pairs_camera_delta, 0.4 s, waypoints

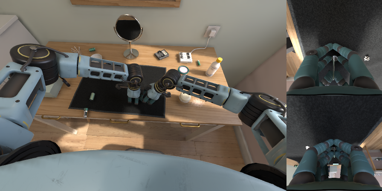R 7 17 659, -50 39 78, -10 86 -49, 0, tips 19 -7 131, 19 6 130, -19 8 131, -19 -8 131. L -54 19 678, -7 49 87, 9 -86 49, 0, tips 19 2 132, 19 -9 132, -19 -15 131, -19 17 131. Base. Head 6 60. Camera 618, 0 -49 -87

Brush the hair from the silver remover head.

R: position x=+2 y=+0 z=+0 thumb thumb_x=+0 thumb_y=+2 thumb_z=-1 index index_x=+0 index_y=-3 index_z=-1 middle middle_x=+0 middle_y=-5 middle_z=-1 ring ring_x=+0 ring_y=+5 ring_z=-1 | L: position x=+0 y=+0 z=+0 rotation rx=+0.0 ry=-0.1 rz=+0.0 thumb thumb_x=+0 thumb_y=-6 thumb_z=-3 index index_x=+0 index_y=+11 index_z=-4 middle middle_x=+0 middle_y=+8 middle_z=-3 ring ring_x=+0 ring_y=-8 ring_z=-3 | base forward=+0 left=+0 turn_left=+0.0
